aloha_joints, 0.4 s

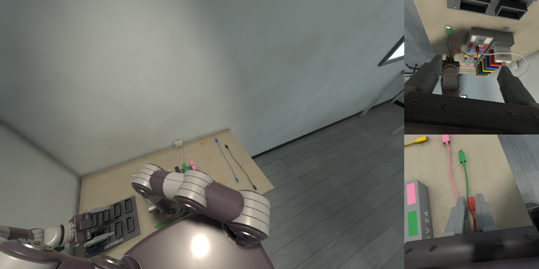R joints -48 77 17 95 -44 38 8, 253 -117 17, -6 -70 -71, -100 8 0, 18. L joints 50 28 43 100 -133 -49 -2, 298 282 192, 15 -67 -73, 99 8 13, 94. Torso joints 843. Base. Camera 14 -28 910, 61 -26 -75, -39 -92 0
[0.869, 0.492, 0.750, 1.742, -2.327, -0.853, -0.030, 1.00, -0.834, 1.349, 0.291, 1.650, -0.763, 0.665, 0.147, 0.19, 0.843, 0.000, 0.000, 0.000]

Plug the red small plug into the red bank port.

[0.869, 0.492, 0.750, 1.742, -2.327, -0.853, -0.030, 1.00, -0.834, 1.353, 0.289, 1.645, -0.761, 0.667, 0.143, 0.10, 0.843, 0.000, 0.000, 0.000]
